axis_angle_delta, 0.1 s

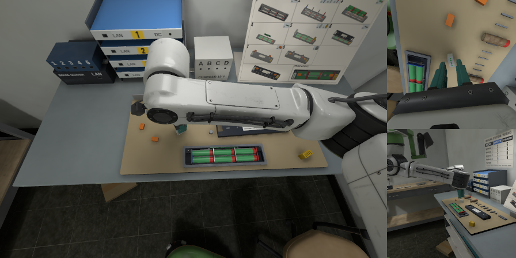R 681 320 64, 0 0 -100, 70 72 0, 25. Base. Head 18 65. Camera 500 214 473, 40 13 -91, 31 -95 0

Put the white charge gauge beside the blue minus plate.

position: 0.0 -0.1 -0.5; rotation: 0.55 -0.41 -0.73 0.1
base: 0.0 0.0 0.0
